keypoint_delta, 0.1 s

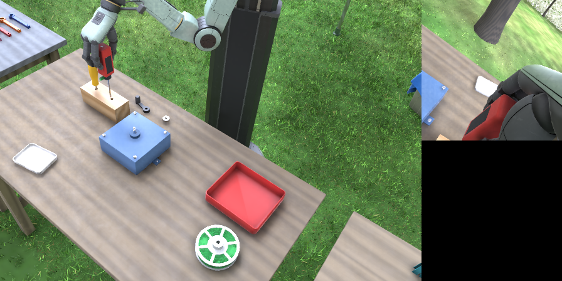R -301 767 1037, 0 100 -3, -61 -2 -79, 35, tips 18 28 148, 30 83 150, 7 83 150, -14 52 68. Camera 1021, 6 74 67, 100 -7 0

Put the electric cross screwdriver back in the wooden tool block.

R499502513492500489510501513t504538487i498480494m500480492r500500500
